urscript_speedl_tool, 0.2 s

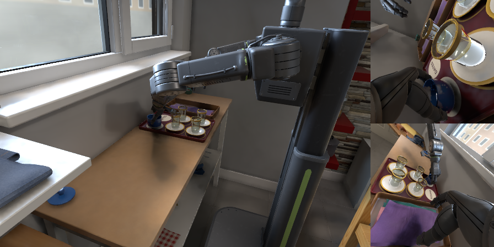R 97 364 1247, 0 100 0, -82 0 -58, 70, tips 13 -2 105, 20 80 106, 6 81 105, -8 34 55, -18 33 50. L -126 470 1027, -41 91 9, -21 0 -98, 66, tips 12 1 105, 19 -78 106, 6 -78 106, -9 -36 47, -18 -35 43. Base. Camera 514, 2 43 90, 100 -5 0

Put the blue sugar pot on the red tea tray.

speedl(in_tool([0.000, 0.000, 0.000, 0.00, 0.00, 0.00]), a=5) # right
rq_move(35) # right
set_thumb([0.000, 0.000, 0.000]) # right
set_index([0.000, 0.000, 0.000]) # right
set_middle([0.000, 0.000, 0.000]) # right
set_ring([0.000, 0.000, 0.000]) # right
set_little([0.000, 0.000, 0.000]) # right
speedl(in_tool([0.000, 0.000, 0.000, 0.00, 0.00, 0.00]), a=5) # left
rq_move(93) # left
set_thumb([-0.005, 0.059, -0.002]) # left
set_index([0.006, -0.032, -0.003]) # left
set_middle([-0.002, -0.030, 0.002]) # left
set_ring([0.000, 0.000, 0.000]) # left
set_little([0.000, 0.000, 0.000]) # left
set_base([0.000, 0.000, 0.00])
